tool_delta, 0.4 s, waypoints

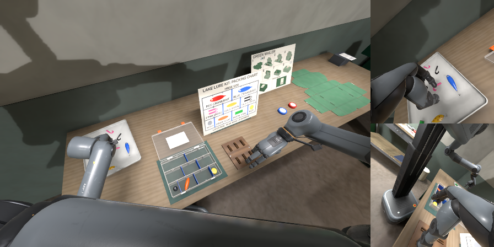R 332 575 220, -5 100 -5, -91 -7 -41, 96, tips 17 -13 122, 29 105 124, 6 107 125, -13 40 66. L -366 617 287, 7 100 -6, 46 -8 -88, 7, tips 17 -30 124, 25 -63 125, 6 -44 75, -13 -40 67. Base. Head 6 54. Camera 729, 0 81 58, 100 0 0

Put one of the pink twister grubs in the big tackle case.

R500500500t500500500i501502499m500500500r500500500 L459454505519500469499t500500500i500499499m500500501r500500500 B500500500
